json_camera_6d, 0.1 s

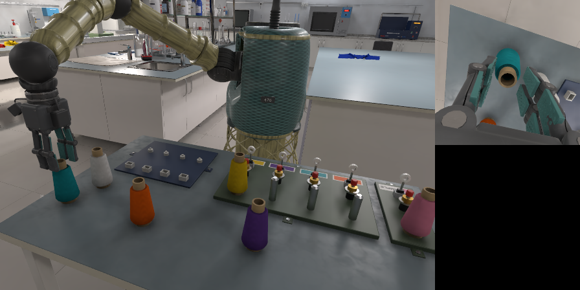R -397 33 672, -3 90 42, 34 -39 85, 44. Camera 455, 3 -90 -43
{"arm": {"position": [-0.397, 0.033, 0.672], "rotation": [-0.939, -0.169, 0.300, 0.344, -0.390, 0.854], "gripper": 0.044}}

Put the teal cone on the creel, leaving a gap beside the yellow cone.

{"arm": {"position": [-0.397, 0.036, 0.673], "rotation": [-0.939, -0.169, 0.301, 0.344, -0.390, 0.854], "gripper": 0.044}}
